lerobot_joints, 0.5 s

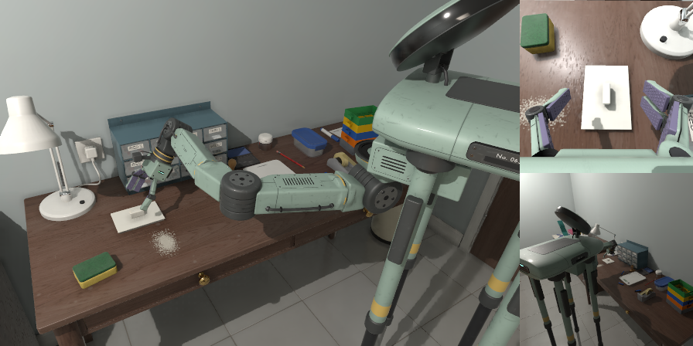R joints -56 94 89 82 123 93 -91, 855 282 78, 24 55 -80, 91 -41 0, 110. Torso joints 572. Base. Camera 22 849 770, 47 -71 -53, -82 -57 3
{"j1.pos": -55.8, "j2.pos": 94.5, "j3.pos": 88.6, "j4.pos": 82.2, "j5.pos": 122.5, "j6.pos": 93.0, "j7.pos": -90.5, "grip.pos": 92, "t1.pos": 572.4, "forward.pos": 0.0, "left.pos": 0.0, "turn_left.pos": 0.0}

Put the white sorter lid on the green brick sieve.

{"j1.pos": -55.9, "j2.pos": 92.0, "j3.pos": 90.7, "j4.pos": 81.8, "j5.pos": 124.4, "j6.pos": 90.8, "j7.pos": -91.4, "grip.pos": 36, "t1.pos": 572.4, "forward.pos": -0.1, "left.pos": 0.2, "turn_left.pos": 0.0}
